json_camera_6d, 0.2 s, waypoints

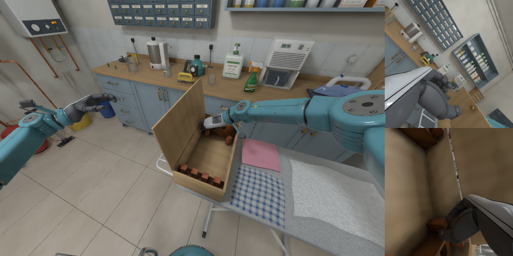R 82 6 658, -8 29 95, -100 -3 -8, 14, tips 15 27 124, 15 67 126, 6 43 74. L -309 -92 463, 98 -1 -18, -13 68 -72, 47, tips 15 -16 124, 21 -78 126, 4 -78 125. Base. Head 6 43. Camera 1396, 0 -73 -68
{"right": {"position": [0.082, 0.006, 0.658], "rotation": [-0.008, 0.956, -0.295, -0.996, -0.033, -0.079], "gripper": 0.014, "thumb": [0.015, 0.027, 0.124], "index": [0.015, 0.067, 0.126], "middle": [0.006, 0.043, 0.074]}, "left": {"position": [-0.309, -0.092, 0.463], "rotation": [-0.128, -0.734, -0.667, -0.126, 0.679, -0.723], "gripper": 0.047, "thumb": [0.015, -0.016, 0.124], "index": [0.021, -0.078, 0.126], "middle": [0.004, -0.078, 0.125]}, "base": [0.000, 0.000, 0.000], "head": [0.101, 0.752]}

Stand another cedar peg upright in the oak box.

{"right": {"position": [0.082, 0.011, 0.662], "rotation": [-0.009, 0.956, -0.293, -0.996, -0.033, -0.079], "gripper": 0.014, "thumb": [0.015, 0.027, 0.124], "index": [0.015, 0.067, 0.125], "middle": [0.006, 0.043, 0.074]}, "left": {"position": [-0.309, -0.092, 0.463], "rotation": [-0.128, -0.734, -0.667, -0.126, 0.679, -0.723], "gripper": 0.047, "thumb": [0.016, -0.016, 0.124], "index": [0.021, -0.078, 0.125], "middle": [0.004, -0.077, 0.125]}, "base": [0.000, 0.000, 0.000], "head": [0.100, 0.752]}
